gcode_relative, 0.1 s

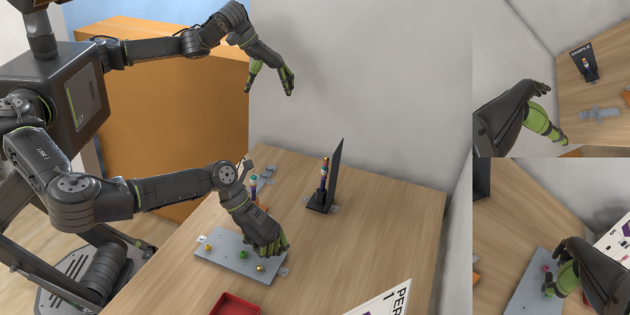R 625 -274 807, 1 0 -100, 93 -36 0, 18, tips 17 24 107, 17 70 107, 7 43 74, -10 40 66, -22 39 59. L 597 107 1046, 0 0 -100, -100 0 0, 96, tips 15 12 123, 21 -106 124, 4 -106 125, -13 -107 122, -28 -104 102. Base. Camera 660 -936 1515, -12 82 -56, 99 14 -1

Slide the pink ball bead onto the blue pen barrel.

T1 G91 G1 X-0.6 Y0.4 Z-5.6 A0.0 B-0.3 C0.0 S13.5
